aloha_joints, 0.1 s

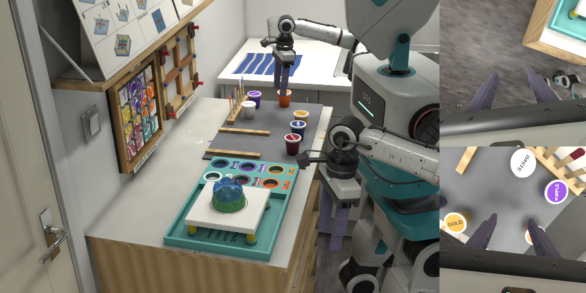R joints 100 118 -84 103 90 -100 -17, 222 -620 119, 9 0 -100, 4 -100 1, 69. L joints 132 76 -114 118 103 -97 40, 382 359 176, 10 0 -100, 0 -100 0, 64. Torso joints 393. Base. Camera 758 1278 953, -13 -87 -48, -98 18 -6
[2.299, 1.331, -1.981, 2.055, 1.794, -1.685, 0.703, 0.50, 1.753, 2.057, -1.472, 1.799, 1.569, -1.752, -0.304, 0.54, 0.393, 0.000, 0.000, 0.000]

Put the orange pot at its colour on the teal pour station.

[2.300, 1.330, -1.980, 2.054, 1.795, -1.687, 0.703, 0.50, 1.764, 2.069, -1.483, 1.634, 1.532, -1.746, -0.484, 0.54, 0.392, 0.000, 0.000, 0.000]
